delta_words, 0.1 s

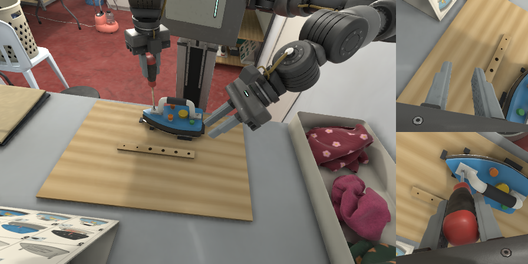R -106 343 531, 0 100 0, 80 0 60, 29. L 70 329 303, -68 71 -18, -26 0 97, 26. Camera 1367, 8 75 65, 99 -11 0

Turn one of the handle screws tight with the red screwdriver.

R right 2 up 1 ccw 32 close 28 L right 0
